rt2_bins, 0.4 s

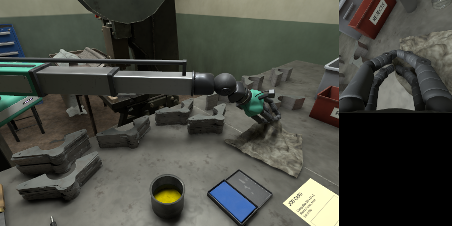R 1191 99 849, 80 22 -55, -12 -85 -51, 0, tips 18 -2 147, 18 7 148, -18 5 148, -18 -9 148. Camera 899 -538 1220, -12 85 -52, 99 14 -1

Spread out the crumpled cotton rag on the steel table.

0 125 132 134 161 130 108 255 128 128 128 128 128 128 128 128 128 128 128 128
